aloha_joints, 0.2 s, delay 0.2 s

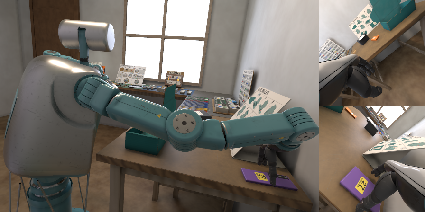R joints 78 62 -20 39 82 -90 -76, 561 -615 835, 7 -6 -100, 75 66 1, 96, tips 15 -9 124, 21 101 126, 4 103 126. L joints 56 110 -39 139 111 -40 -15, 400 301 877, 4 -4 -100, -70 71 -5, 46, tips 15 -16 124, 21 -77 126, 4 -78 125. Torso joints 136. Base. Camera -63 -822 1152, 59 77 -23, 80 -59 8
[0.972, 1.921, -0.673, 2.429, 1.945, -0.699, -0.269, 0.48, 0.015, -0.016, 0.124, 0.021, -0.077, 0.126, 0.004, -0.078, 0.125, 1.360, 1.080, -0.347, 0.683, 1.439, -1.573, -1.319, 1.00, 0.015, -0.009, 0.124, 0.021, 0.101, 0.126, 0.004, 0.103, 0.126, 0.136, 0.000, 0.000, 0.000]

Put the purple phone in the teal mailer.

[0.971, 1.920, -0.672, 2.429, 1.944, -0.700, -0.268, 0.48, 0.015, -0.017, 0.124, 0.021, -0.077, 0.126, 0.004, -0.077, 0.125, 1.309, 1.068, -0.328, 0.655, 1.457, -1.537, -1.358, 1.00, 0.015, -0.009, 0.124, 0.021, 0.102, 0.126, 0.004, 0.103, 0.125, 0.136, 0.000, 0.000, 0.000]
